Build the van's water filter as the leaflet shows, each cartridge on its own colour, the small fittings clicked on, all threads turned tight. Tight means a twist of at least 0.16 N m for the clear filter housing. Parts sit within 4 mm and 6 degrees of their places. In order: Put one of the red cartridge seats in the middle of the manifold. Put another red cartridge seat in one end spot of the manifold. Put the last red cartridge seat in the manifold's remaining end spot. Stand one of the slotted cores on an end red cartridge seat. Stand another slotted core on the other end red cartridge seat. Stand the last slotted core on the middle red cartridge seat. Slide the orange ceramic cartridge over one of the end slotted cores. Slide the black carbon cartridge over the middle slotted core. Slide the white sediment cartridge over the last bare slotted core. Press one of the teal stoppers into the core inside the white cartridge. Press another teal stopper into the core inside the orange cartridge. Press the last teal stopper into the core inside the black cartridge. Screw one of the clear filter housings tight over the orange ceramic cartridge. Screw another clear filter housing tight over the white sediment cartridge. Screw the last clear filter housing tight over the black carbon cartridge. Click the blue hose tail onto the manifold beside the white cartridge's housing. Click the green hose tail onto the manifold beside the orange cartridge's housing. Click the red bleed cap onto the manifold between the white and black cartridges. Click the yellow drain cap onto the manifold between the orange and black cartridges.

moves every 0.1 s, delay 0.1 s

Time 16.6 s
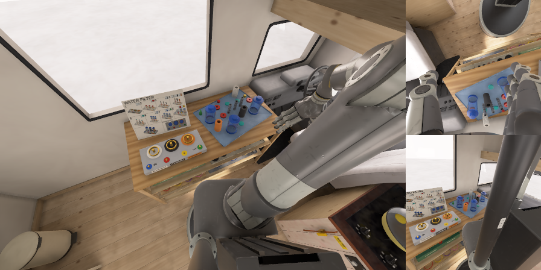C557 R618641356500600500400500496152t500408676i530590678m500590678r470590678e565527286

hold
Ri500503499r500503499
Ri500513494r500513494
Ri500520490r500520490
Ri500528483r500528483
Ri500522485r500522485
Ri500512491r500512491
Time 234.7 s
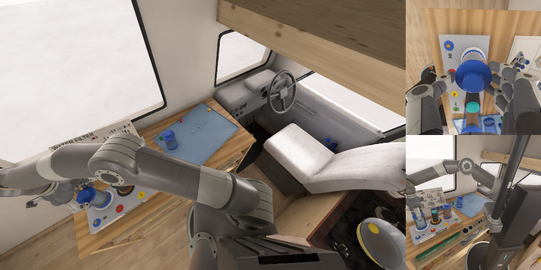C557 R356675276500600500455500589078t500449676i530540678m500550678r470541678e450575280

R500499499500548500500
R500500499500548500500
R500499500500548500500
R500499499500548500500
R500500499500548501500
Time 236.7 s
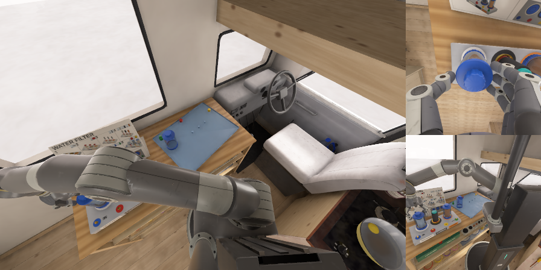C557 R356675276500600500576500565085t500446676i530545678m500554678r470545678e450573272

R501500500500452500500i500510500m500503500
R501500500500451500500m500497500r500504500
R500500500500451500500i500499500e500504513
R500500500500451499500
R501499501500452499500
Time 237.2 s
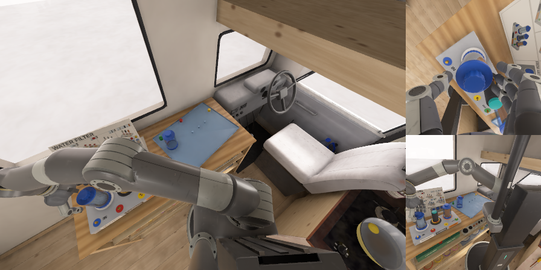C557 R356675276499600500493500600095t500441676i530558678m500559678r470557678e450574278

R501499500500451500500
R501500500500451500500
R500501500500451500500
R500500500500452500500
R500499500500452499500
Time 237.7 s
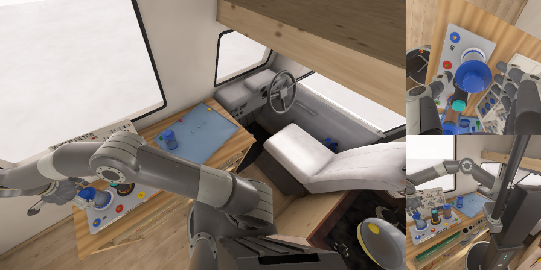C557 R356675276499600500415499552094t500441676i530558678m500558678r470557678e450575282

R501499500500451499500
R500500500500451500500
R500500500500452500500
R501500500500452500500
R500500500500457500500
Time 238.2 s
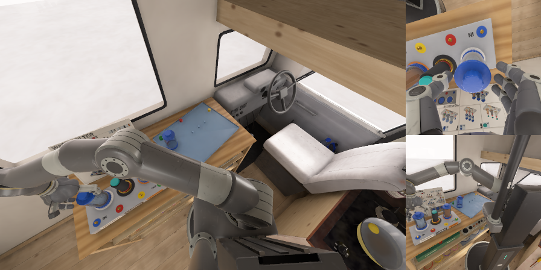C557 R356675276500600500408500461094t500441676i530558678m500558678r470557678e450577286

R500500500500464500500
R500500500500474500500e500504506
R501499500500484500500
R501500501500492500500
R500500500
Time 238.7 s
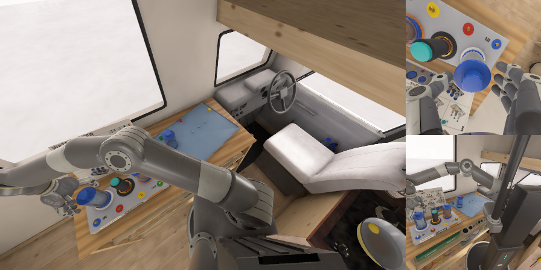C557 R356675276500600500447500415094t500441676i530558678m500558678r470557678e451578289

hold
hold
hold
Rt500503500i500496500m500497500r500495500
R501500500500501500500t500511500i500488500m500489500r500488500
R501500500500503500500i500488500m500489500r500488500
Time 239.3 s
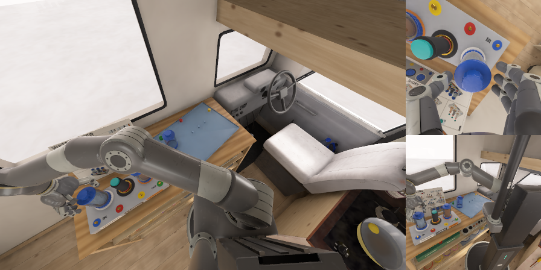C557 R356675276500600500449500414094t500441676i530558678m500558678r470557678e451578289

R500499500500505500500t500509500i500488500m500488500r500488500
R500499499500510500500t500497500i500488500m500500499r500488500
R500500499500517500500t500501500i500501500m500499500r500501500
R500499500500528500500t500507499i500501500m500497500r500501500
R500499500500537500500t500513499i500500499m500495500r500501500
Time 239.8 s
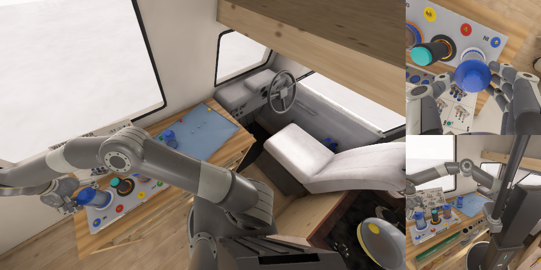C557 R356675276500600500438500421082t500446676i530541678m500550678r470540678e451578288

R500500500500543500500t500513498m500493499r500497499
R500499499500547500500t500513498i500495499m500491499r500495499
R500499499500548500500t500513499m500489499r500495500
R499499499500548501500r500496500
R499499499500549501500i500497500
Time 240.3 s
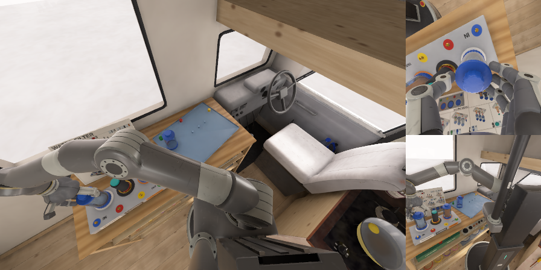C557 R356675276500600500400500497079t500449676i530541677m500550678r470541678e450576285

R500499499500549500500e499499495
R500499499500548500500
R500499499500548500500
R500499499500548500500
R500499499500548501500
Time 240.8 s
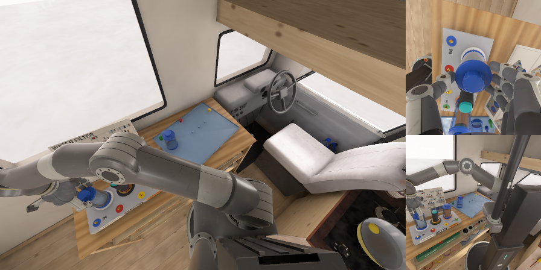C557 R356675276500600500439500580078t500449676i530541678m500550678r470541678e450575281

R500500500500549501500
R500500500500548500500
R500499499500548500500
R500500500500549500500
R500500499500548500500
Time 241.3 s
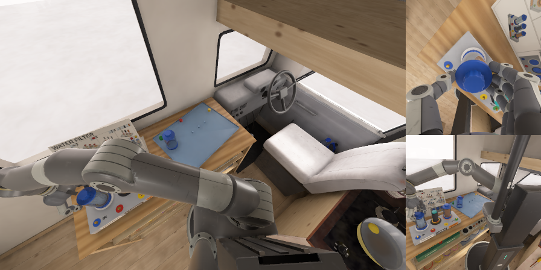C557 R356675276500600500519500598078t500449676i530541678m500551678r470541678e450574275

R500499499500547500500
R500499499500543501500
R500500499500537501500
R501499499500527500500
R501499499500516500500e500499501
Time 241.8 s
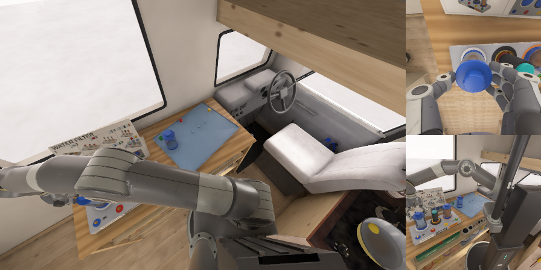C557 R356675276500600500591500542078t500449676i530542678m500551678r470542678e449573270

R500500499500507500500
hold
R501499499
hold
hold
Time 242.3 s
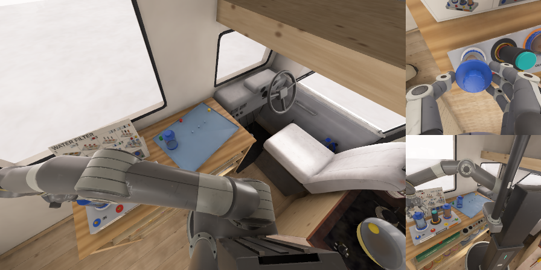C557 R356676276500600500596500527078t500449676i530542678m500551678r470542678e449574270

Rt500506500i500498500m500494500r500498500
R500499499500497500500t500501500i500500501m500500501r500500501
R500499499500490500500t500498500i500502500m500502500r500502500
R501500499500483500500t500497500i500503500m500502500r500503500
R501500500500473500500t500496500i500503500m500503500r500504500
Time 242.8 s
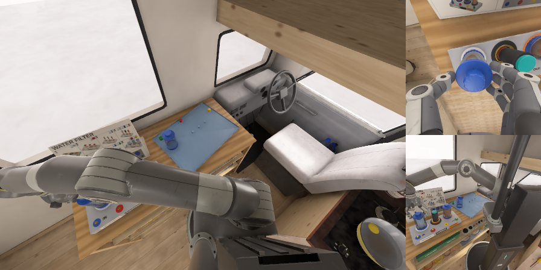C557 R356675276500600500593500537082t500448676i530544678m500553679r470543678e449574271

R500500501500463500500t500492500i500511500m500507500r500512500
R500500501500456500500i500513500m500507500r500513500
R500500500499452500500t500495500i500510500m500503500
R501500501499451500500m500499500
R501500501500451500500
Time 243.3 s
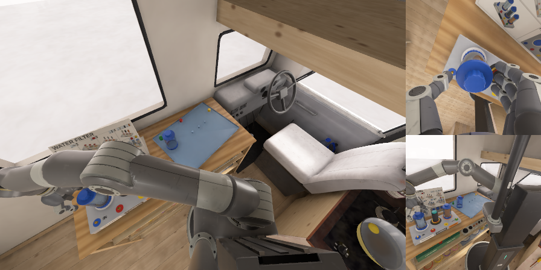C557 R356675276500600500548500588095t500441676i530556678m500559679r470556679e450574275

R500499500500452500500
R500500499500452500500
R501500500500451500500
R501500500500451500500
R500500500500451500500
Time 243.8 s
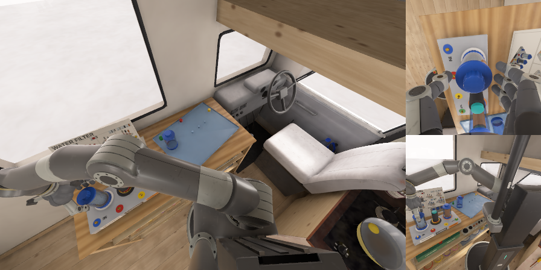C557 R356675276500600500448500586094t500440676i530557678m500558679r470557678e450575279

R500500500500451500500
R500500501500451500500
R501499500500452500500
R501499499500452500500
R500500500500451500500e499506510
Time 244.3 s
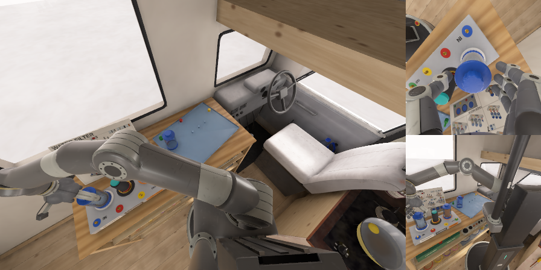C557 R356675276499600500401499517094t500440676i530557678m500558679r470557678e450576284

R500500501500451499500
R500500501501452500500
R500500499500457500500
R501499499500464500500
R501500500500474500500
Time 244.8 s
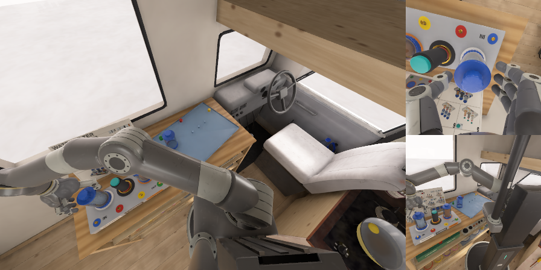C557 R356675276500600500426500432094t500440676i530557678m500558679r470557678e450578288

R500500501500484500500
R500500500500492500500
hold
hold
hold
R500499500500501500500t500509500i500492500m500493500r500492500
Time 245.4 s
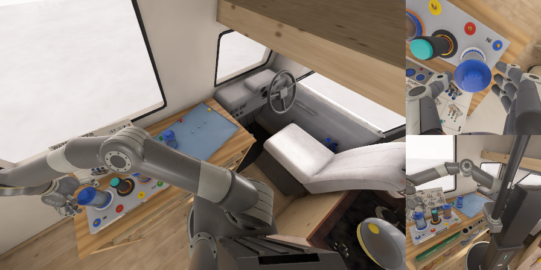C557 R356675276500600500449500414094t500440676i530557678m500558679r470557678e450579289

Rt500512500i500488500m500489500r500489500
R501500500500503500500i500488500m500489500r500489500
R501500500500505500500t500499500i500488500m500489500r500488500
R500500499500510500500i500489500m500501500r500488500
R500500499500517500500t500503499i500500499m500499499r500500499
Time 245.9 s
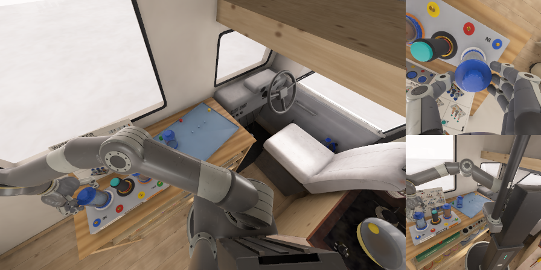C557 R356675276500600500443500418080t500446676i530542678m500549679r470543678e451578289

R501500500500528500500t500510499i500502499m500498499r500502499
R501500500500537500500t500515499i500500499m500494499r500501499
R500499499500543500500t500513499m500493499
R500499499500547500500t500513499i500495500m500490499r500496500e500498496
R499499499500548501500m500489499r500496500
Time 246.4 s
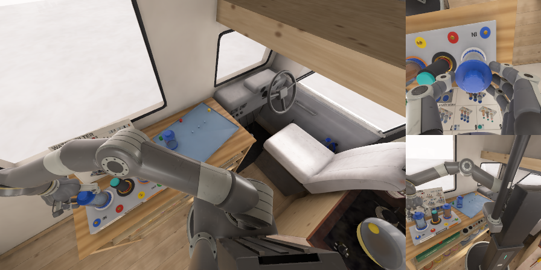C557 R356676276500600500405500470078t500449676i530541678m500550678r470542678e450577286

R499499499500548501500t500513499
R499499499500549500500
R499499499500549500500
R500499499500548501500
R500499499500548501500
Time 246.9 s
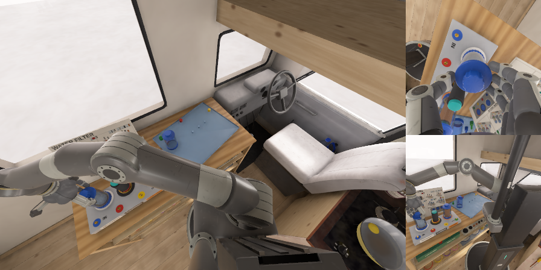C557 R356676276500600500420500559078t500449676i530541678m500550678r470541678e450576282

R499499499500549500500
R499499499500549500500
R500500500500548501500
R500500500500548501500e500497495
R500499500500548500500
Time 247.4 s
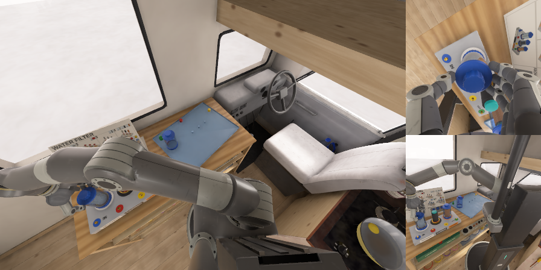C557 R356676276500600500501500600078t500449676i530541678m500551678r470541678e450574277

R500500500500548500500
R500500499500549500500
R500499499500548500500
R500500499500543500500
R501499499500536501500
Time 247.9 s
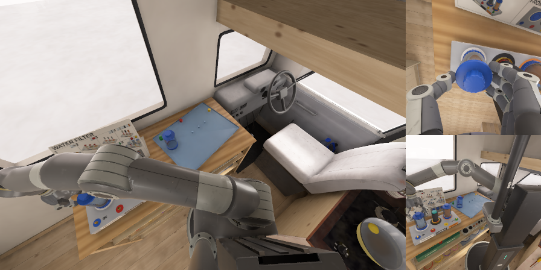C557 R356676276500600500575500566078t500450676i530541678m500551678r470542678e449574273

R501499499500526501500
R500500499500516500500
R500499499500508500500
hold
hold
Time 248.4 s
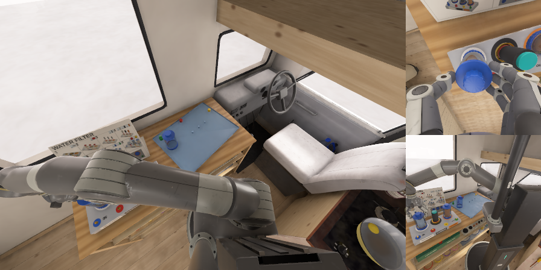C557 R356676276500600500596500526078t500450676i530541678m500551678r470542678e449574270

R501499499500498500500t500509499m500491499
R501499499500496500500t500503500i500499500m500497500r500499500
R500499499500490500500t500499500i500501500m500501500r500501500
R500499499500483500500t500498500i500502500m500502500r500503500
R501500499500472500500t500497500i500503500m500503500r500504500
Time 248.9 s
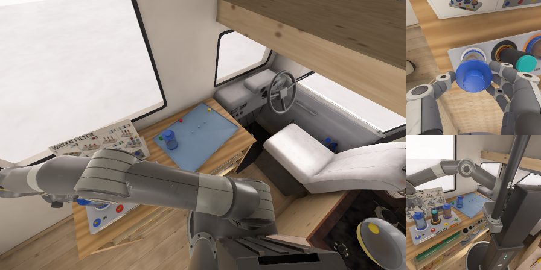C557 R356676276500600500593500536081t500448676i530542678m500552678r470542678e449574270

R501500500500462500500t500496500i500504500m500504500r500505500
R500500501500456500500t500491500i500515500m500510500r500514500
R500500501500453500500t500493500i500516500m500507500
R500500501500452500500t500496500i500510500m500503500
R501500500500451500500m500497500e501502513
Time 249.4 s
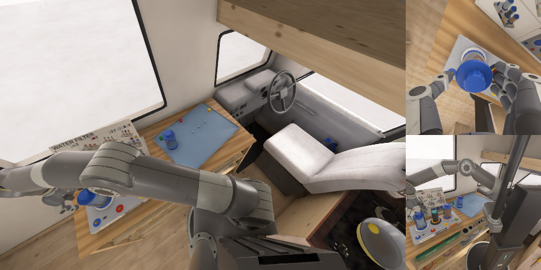C557 R356676276500600500540500592097t500441676i530558678m500561678r470556678e450574274

R501500500500451500500i500499500
R500500500500451500500
R500500500500452500500
R501499500500452500500
R501499500500451500500
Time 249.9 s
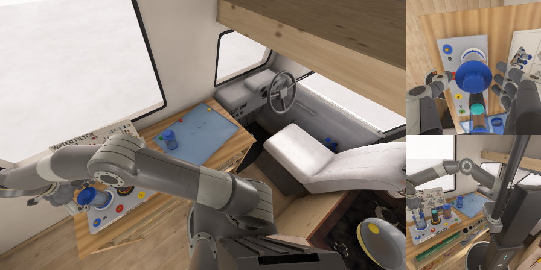C557 R356676276500600500448499586094t500441676i530558678m500558678r470557678e450575280

R500499500500451499500
R500500500500452499500
R500500500500451500500
R501500500500451500500
R501500500500452500500
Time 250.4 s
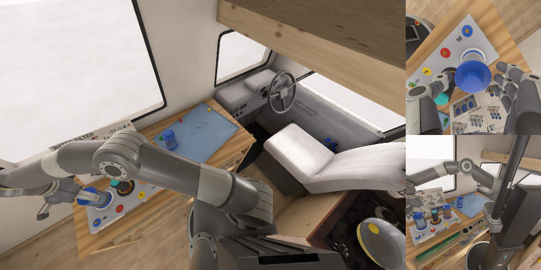C557 R356676276500600500401500517094t500441676i530558678m500558678r470557678e450576284

R500500500500452500500
R500500501500452500500e500505509
R500500501500456500500
R500500500500463500500
R501500499501474500500
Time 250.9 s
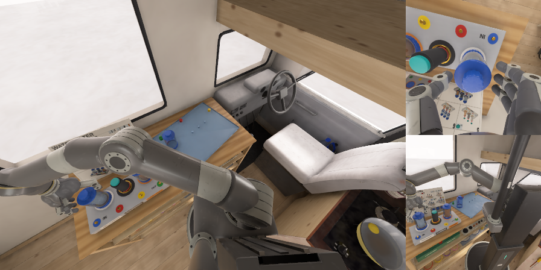C557 R356676276500600500432500427094t500441676i530558678m500558678r470557678e450578288

R501499499500484500500
R500499500500493500500
R500500501500498500500
hold
hold
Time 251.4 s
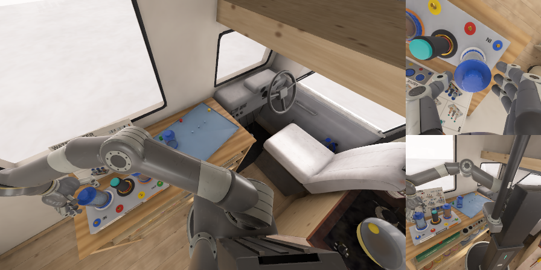C557 R356676276500600500449500414094t500441676i530558678m500558678r470557678e451579289

R500500500500501500500t500503500i500496500m500496500r500495500
R500500500500502500500t500511500i500489500m500488500r500488500
R501500500500503500500i500489500r500488500
R501499500500505500500t500509500i500488500m500488500r500488500
R500499499500510500500t500497500i500488500m500500499r500488500
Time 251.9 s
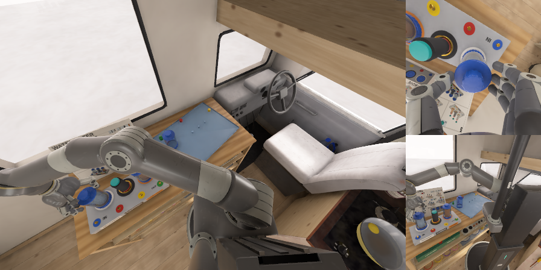C557 R356676276500600500447500415080t500446676i530550678m500550678r470548678e451579289

R500499499500517500500t500500499i500499500r500501500
R500499499500527500500t500505499i500501499m500498499r500501500
R501500500500537500500t500511499i500501499m500495500r500501500
R501500500500544500500t500514499i500497499m500493500r500496499e500495490
R500500500500548500500
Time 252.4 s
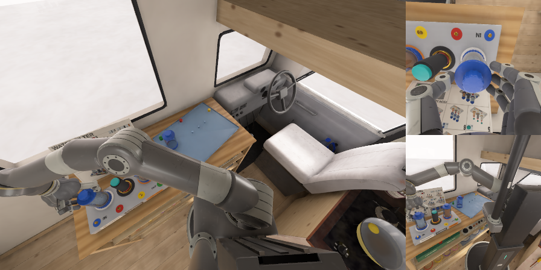C557 R356676276500600500412500453079t500448676i530543678m500550678r470543678e450578287

R499499499500549500500t500513499i500496500m500489500r500495500
R499499499500549500500i500496500r500495500
R500500499500550500500
R500500499500550501500t500513499i500498500m500489499
R500500499500549500500
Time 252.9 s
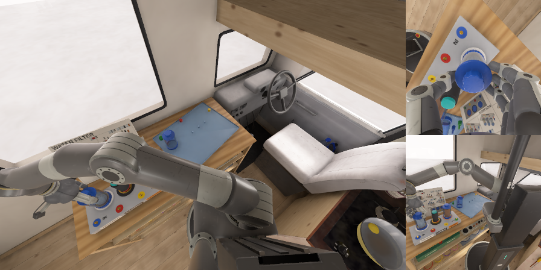C557 R356676276500600500411500545078t500449676i530541678m500550678r470541678e450576282

R500500499500549500500
R500500499500550500500
R500500499500549500500
R500500500499550500500
R500500500500551501500
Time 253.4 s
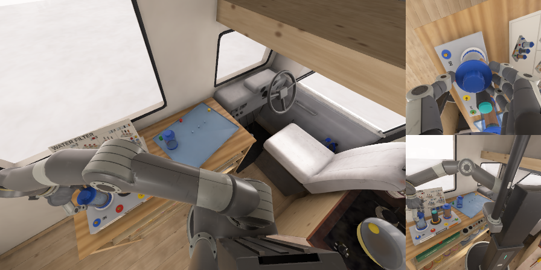C557 R356676276500600500485500599078t500449676i530541678m500551678r470541678e450574276

R500500500500552500500
R500500499500552500500
R500500499500547500500
R500500499500538501500
R500500499500530501500
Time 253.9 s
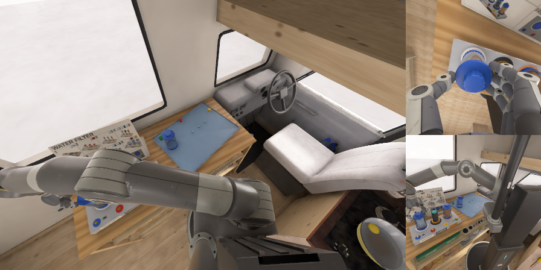C557 R356676276500600500572500569078t500449676i530541678m500551678r470541678e449574270

R501500499500524500500
R500500499499519500500
R500500499499516500500
R501500499500513500500
R501500499500511500500
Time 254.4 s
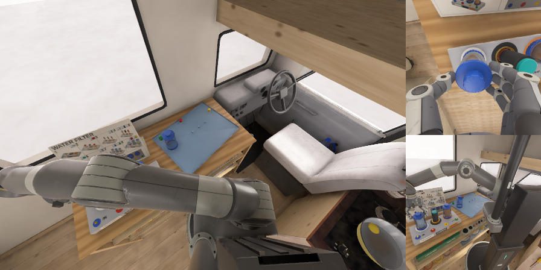C557 R356676276500600500593500536078t500449676i530541678m500551678r470542678e449574267

R501500499500508501500
Ri500495499m500487499
R500500501500502500500
hold
hold
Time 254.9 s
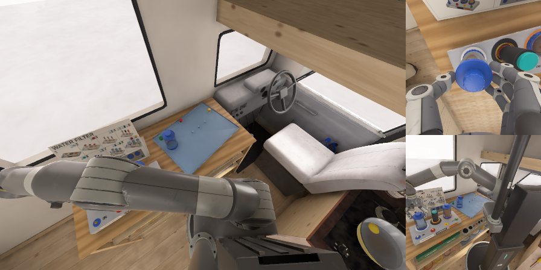C557 R356676276500600500596500529078t500449676i530542678m500551678r470540678e449574267

Rt500509499i500496499m500491499r500498499
Rt500503500i500499500m500497500r500499500
Rt500499500i500501500m500501500r500501500
R500499501t500498500i500502500m500502500r500502500
R501489501t500497500i500504500m500503500r500503500
R503477504500499500500t500496500i500505500m500504500r500505500
R513467514500493500500t500488500i500516500m500511500r500518500
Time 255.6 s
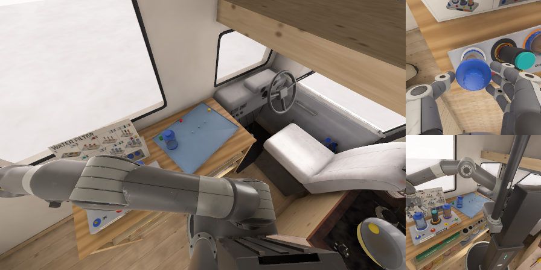C557 R357675277500600500596500527083t500447676i530544678m500553678r470542678e450573267

R525465526500486500500t500487500i500518500m500513500r500520500e522465518
R534472538500478500500t500491500i500514500m500508500
R540482545500472499500m500502500
R541491546500468499500
R540497546500465499500
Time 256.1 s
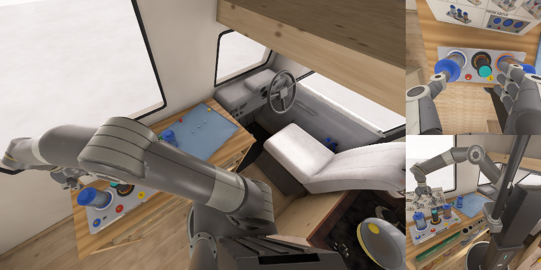C557 R370660293499600501582500557107t500435676i530563678m500565678r470562678e462555276

R540500544500465499500
R538502543500465499500
R536503541500464499500
R536504540500464499500
R535504540500465500500
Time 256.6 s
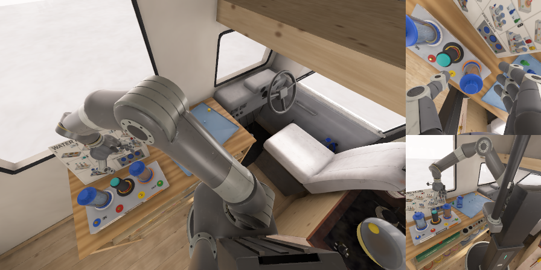C557 R394660319499600500520500598106t500435676i530563678m500564678r470563678e476545291

R535504540500465500500
R536504541500465499500
R537505542500464499500
R538506543500464499500
R539506544500465500500
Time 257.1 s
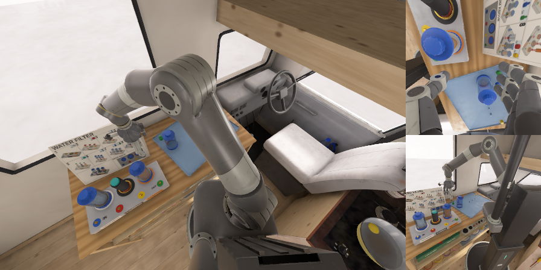C557 R414663342500600500453500588106t500435676i530563678m500564678r470563678e489542304

R540508545500466500500
R541512546500468499500
R539516544500472499500
R534520539500477500500
R522521526500486500500
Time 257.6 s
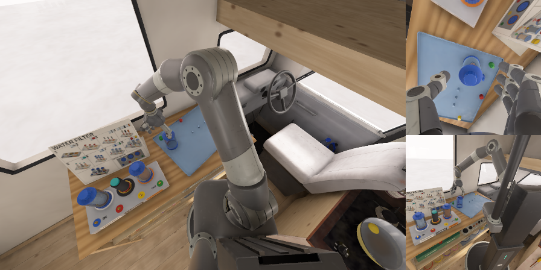C557 R436669367500600500411500546106t500435676i530563678m500564678r470563678e501544317

R511520512501494500500
R503511503
R500503500
hold
hold
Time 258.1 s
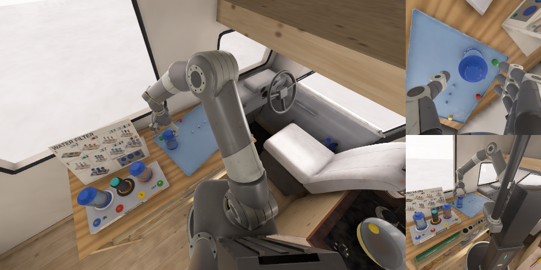C557 R440676372500600500407500537106t500435676i530563678m500564678r470563678e504548323

hold
hold
hold
R501505500t500508500i500495500m500495500r500495500
R501511499
R500517499i500495500r500495500
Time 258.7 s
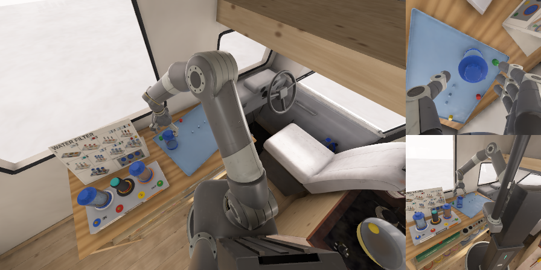C557 R440677372500600501407500538104t500436676i530562678m500563678r470562678e503548324

R500519500t500501500i500495500m500495500r500495500
R500516500i500495500m500495500r500495500
R500512500t500500499i500495500m500495500r500495500
R500507499t500502500i500495500m500495500r500495500
R500503500t500503500i500495500m500495500r500495500
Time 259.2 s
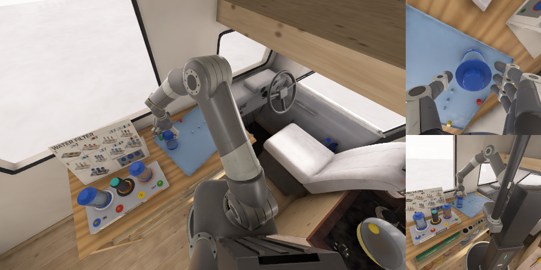C557 R441686372500600500407500538091t500441676i530554678m500555678r470554678e501552327

Rt500504500i500495500m500495500r500495500
R500500500i500495500m500495500r500495500
Rt500505500i500495500m500495500r500495500
Rt500505500i500495500m500501500r500495500
Rt500501500i500495500r500495500
